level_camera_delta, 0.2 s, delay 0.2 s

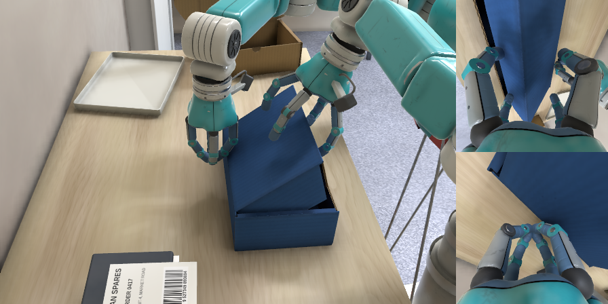R -25 498 638, -2 100 1, 9 1 -100, 2, tips 0 -8 122, 7 0 122, 0 8 123, -7 0 124. L 106 426 621, -42 91 -3, -58 -29 -76, 101, tips 0 57 123, 59 0 123, 0 -58 123, -57 0 123. Base. Camera 573, 0 61 79, 100 0 0

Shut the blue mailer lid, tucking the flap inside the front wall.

R500501500500500500498t500503498i497500498m500495497r506500497 L501510499500500500498t500500500i497500501m500502500r500500500 B500500500
